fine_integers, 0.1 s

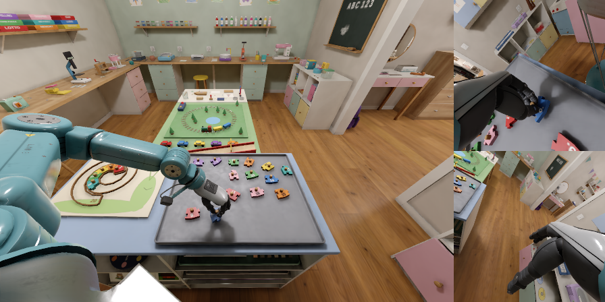R 311 -481 352, 0 0 -100, 100 0 0, 96, tips 15 -12 123, 21 106 124, 4 106 125. L 379 196 47, 0 0 -100, -34 94 0, 4, tips 15 -36 124, 24 -55 126, 7 -55 126. Base. Head 29 41. Camera 176 42 530, 66 37 -65, 49 -87 0
31134,-48057,35168,-22201,-22225,-19,9600,1504,-1202,12307,2122,10563,12425,404,10632,12533,37946,19593,4705,-5390,30942,-25,395,1541,-3605,12445,2404,-5479,12557,676,-5522,12555,0,0,0,5141,7099

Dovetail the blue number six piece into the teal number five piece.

31115,-48053,35177,-22203,-22226,-21,9600,1500,-1198,12309,2123,10560,12426,403,10630,12534,37071,22574,6996,-6375,30710,-211,0,1623,-4257,12275,2338,-5197,12463,614,-5161,12390,-5,19,1,5135,7099
